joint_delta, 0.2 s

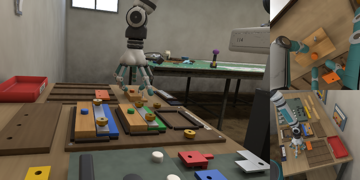R joints 21 40 114 0 26 -22, 500 -168 26, 0 0 -100, 100 1 0, 54, tips 0 -35 137, 113 -37 129, 21 28 137, -21 28 137, -112 -36 130. Torso joints 782. Base. Camera 672 543 195, -24 -94 -23, -97 23 8

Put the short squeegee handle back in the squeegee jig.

R499525493500481500500t500500500i500500499m500500500r500500500l498500498 B500500500
